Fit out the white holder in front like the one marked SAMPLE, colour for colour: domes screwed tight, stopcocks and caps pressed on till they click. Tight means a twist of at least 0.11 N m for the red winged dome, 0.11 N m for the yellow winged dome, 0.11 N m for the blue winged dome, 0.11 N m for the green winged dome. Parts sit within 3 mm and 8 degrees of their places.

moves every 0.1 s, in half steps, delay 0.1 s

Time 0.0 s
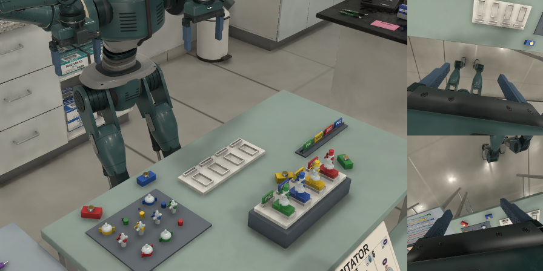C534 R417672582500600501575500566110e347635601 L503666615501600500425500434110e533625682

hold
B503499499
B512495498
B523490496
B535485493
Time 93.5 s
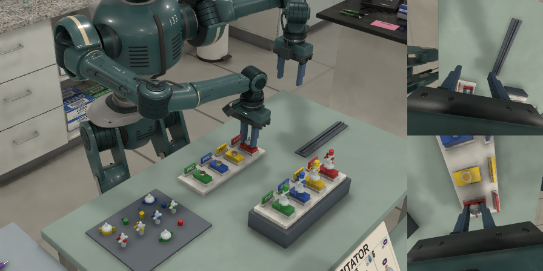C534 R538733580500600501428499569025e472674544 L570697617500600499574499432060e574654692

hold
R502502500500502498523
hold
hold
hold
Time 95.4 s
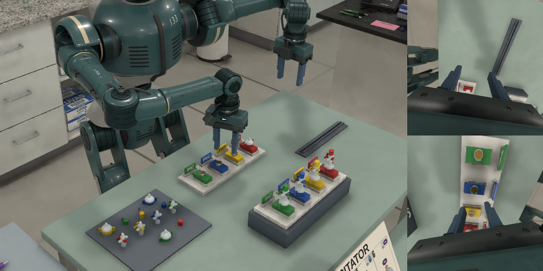C534 R517727560501600501406500535042e451670525 L570697617500600499574499432060e574654692

R407502410498444502500
R407502412498446502500
R407500410500446502500
R405500411500444502500
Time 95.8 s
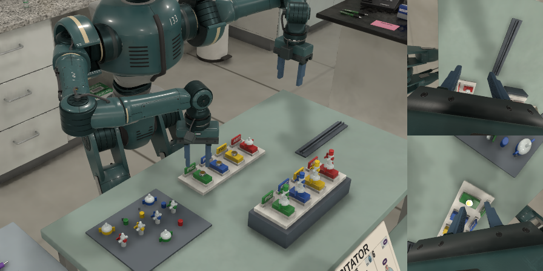C534 R494727540500600501400500491042e421668514 L570697617500600499574499432060e574654692

R405500411500444502500
R407500412500446502500
R407500412500444502500
R407502412500444500500
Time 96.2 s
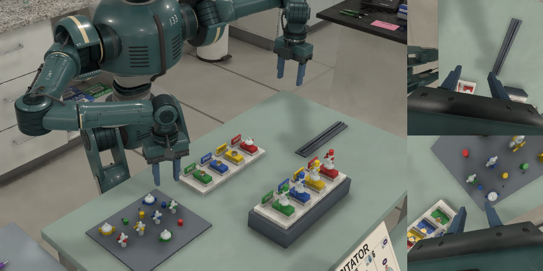C534 R474727521500600501412501452042e397667515 L570697617500600499574499432060e574654692

R407502412500444500500
R407500412498446502500
R414502418498448502500
R423504427500452500500
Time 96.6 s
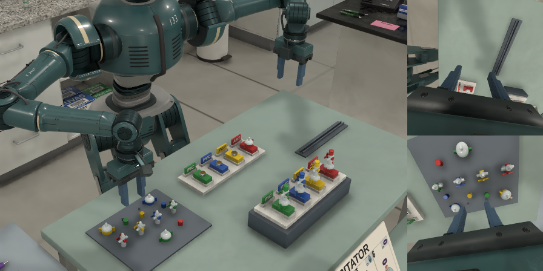C534 R454727503500600501438501422042e381666520 L570697617500600499574499432060e574654692

R443510445500464500500
R465514467500478502500
R485514485500490502500
R495512494
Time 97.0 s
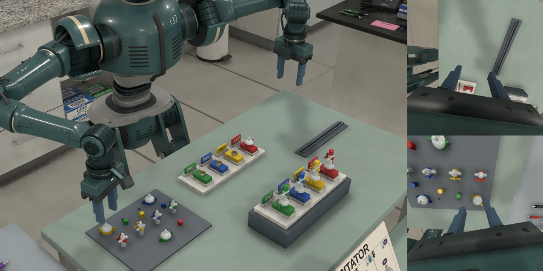C534 R443729493500600501457501410042e376666522 L570697617500600499574499432060e574654692

hold
hold
hold
hold
R502512500
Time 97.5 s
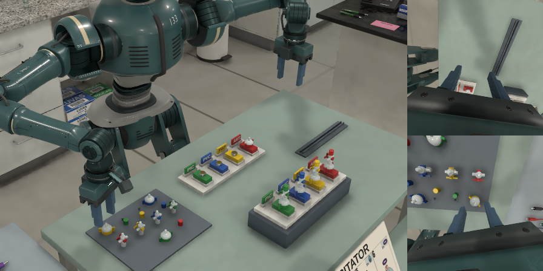C534 R443730493500600501457501410042e376666522 L570697617500600499574499432060e574654692

R504524500498500498500e504498498
R504538500
R502540500500500498486
R500532500
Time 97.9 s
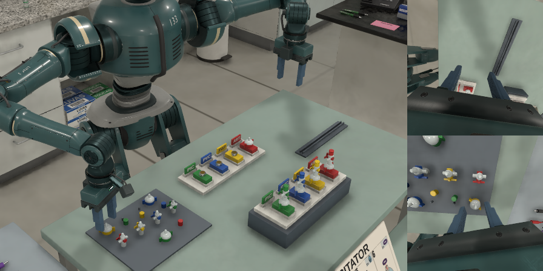C534 R444735492500600500457500410042e376667522 L570697617500600499574499432060e574654692

R500518500
hold
R500502500
R500500500500500500496
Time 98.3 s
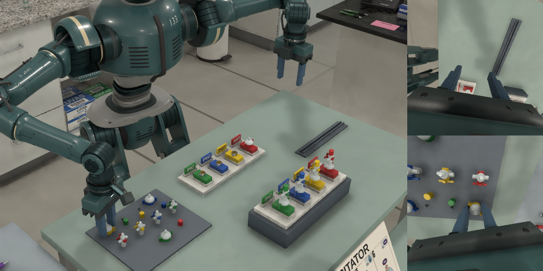C534 R444739493501600500457501410028e377668522 L570697617500600499574499432060e574654692

hold
R500500500500500500497
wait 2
R500482500500498500490
R504462504500494500500
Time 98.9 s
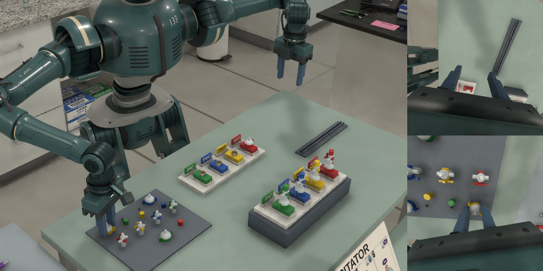C534 R444739493501600501457501410025e377668522 L570697617500600499574499432060e574654692

R515440515500480500500
R527430526498464500500
R544448540498442500500
R557478553500424502500
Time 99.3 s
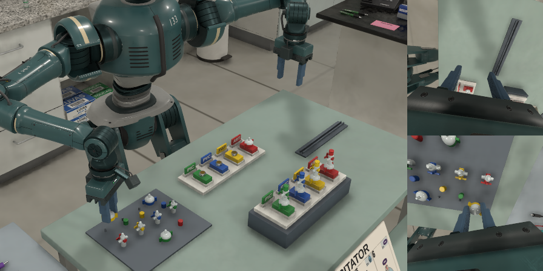C534 R447728495501600500471500404025e377665521 L570697617500600499574499432060e574654692

R564496558500414502500
R564500560500412500500
R564500560500414500500e551498483
R564500560500414500500e557494483
